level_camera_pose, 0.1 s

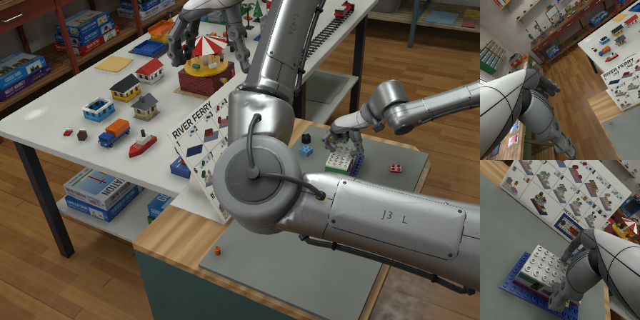R 246 865 1152, -2 100 0, -90 -2 44, 29, tips 15 20 121, 17 81 122, 7 49 68, -11 47 60. L -65 358 762, 0 100 0, 91 0 -42, 104, tips 9 10 133, 25 -112 135, 6 -113 135, -11 -113 131. Base. Camera 957, -4 60 80, 100 6 0
R562716538498600500410498544029t500500500i500500500m500500500r500500500 L484589441500600500591500458104t500500500i500500500m500500500r500500500 B500500500

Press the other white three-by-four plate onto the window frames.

R563721538499600500410499544014t501512499i502487498r500499500 L484590441
